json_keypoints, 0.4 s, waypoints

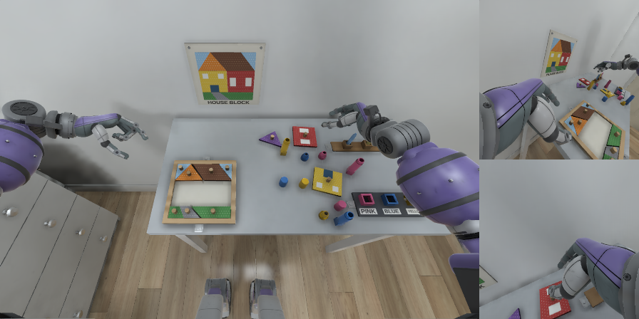R 529 -281 131, 42 58 -69, 81 -59 0, 26, tips 15 18 125, 15 75 126, 6 43 74, -10 40 66. L 424 298 136, -38 -66 -64, -87 50 0, 38, tips 15 -10 124, 15 -83 125, 6 -44 74, -10 -40 66. Base. Head 0 59. Camera 103 0 591, 52 0 -86, 0 -100 0
{"right": {"points": [478.4, -351.2, 214.2, 510.7, -267.5, 131.2, 548.1, -294.8, 131.1], "thumb": [15.2, 18.1, 124.6], "index": [15.2, 75.3, 125.9], "middle": [6.2, 43.4, 74.3], "ring": [-9.7, 40.5, 65.9]}, "left": {"points": [470.6, 377.1, 213.2, 399.1, 312.3, 136.1, 449.7, 283.0, 136.0], "thumb": [15.1, -9.8, 124.4], "index": [15.1, -83.0, 125.4], "middle": [6.4, -43.6, 73.9], "ring": [-9.9, -40.0, 66.0]}, "base": [0.0, 0.0, 0.000], "head": [0.001, 1.029]}

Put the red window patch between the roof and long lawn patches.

{"right": {"points": [487.7, -338.1, 133.7, 519.9, -255.0, 50.1, 557.1, -282.1, 50.2], "thumb": [15.4, 18.2, 124.5], "index": [15.1, 75.1, 125.9], "middle": [6.6, 43.6, 73.8], "ring": [-9.7, 40.4, 65.2]}, "left": {"points": [470.6, 377.0, 212.9, 399.1, 312.2, 135.7, 449.8, 282.8, 135.6], "thumb": [15.1, -9.7, 124.5], "index": [15.1, -83.2, 125.4], "middle": [5.7, -43.7, 74.1], "ring": [-9.9, -40.0, 66.2]}, "base": [0.1, -0.1, 0.000]}
